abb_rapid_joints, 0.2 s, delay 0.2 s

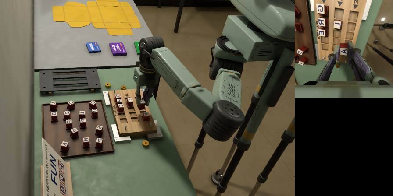R joints -64 95 74 138 76 97 8, 540 -26 102, 1 0 -100, -99 -13 -1, 20. Torso joints 618. Base. Camera 881 838 879, -30 -71 -63, -95 28 14
MoveAbsJ [-64.5,94.8,74.4,137.7,75.8,96.8,7.7], vmax, fine, tool0;
g_MoveTo 20.0;
Set_torso [617.7];
Set_base [0.0,0.0,0.0];

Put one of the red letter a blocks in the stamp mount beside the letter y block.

MoveAbsJ [-65.2,92.5,77.4,141.0,78.8,96.1,13.9], vmax, fine, tool0;
g_MoveTo 12.1;
Set_base [-0.1,-0.1,0.0];
